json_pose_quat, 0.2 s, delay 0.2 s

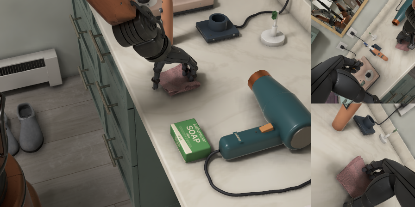R 590 -130 835, -5 -1 -100, 97 22 -5, 74, tips 12 -3 104, 18 81 105, 4 87 104, -10 81 102. L 424 64 1111, 0 0 -100, -100 0 0, 81, tips 13 10 103, 18 -89 104, 3 -89 105, -11 -90 102. Camera 283 -931 1587, 23 68 -70, 94 -33 -1
{"right": {"position": [0.590, -0.130, 0.835], "rotation": [0.018, -0.625, -0.780, 0.018], "gripper": 0.074, "thumb": [0.012, -0.003, 0.104], "index": [0.018, 0.081, 0.105], "middle": [0.004, 0.087, 0.104], "ring": [-0.010, 0.081, 0.102]}, "left": {"position": [0.424, 0.064, 1.111], "rotation": [0.000, 0.707, -0.707, 0.000], "gripper": 0.081, "thumb": [0.013, 0.010, 0.103], "index": [0.018, -0.089, 0.104], "middle": [0.003, -0.089, 0.105], "ring": [-0.011, -0.090, 0.102]}}

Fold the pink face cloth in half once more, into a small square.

{"right": {"position": [0.580, -0.132, 0.832], "rotation": [0.022, -0.625, -0.780, 0.024], "gripper": 0.069, "index": [0.018, 0.078, 0.106], "middle": [0.003, 0.076, 0.106], "ring": [-0.010, 0.082, 0.102]}, "left": {"position": [0.425, 0.064, 1.111]}}
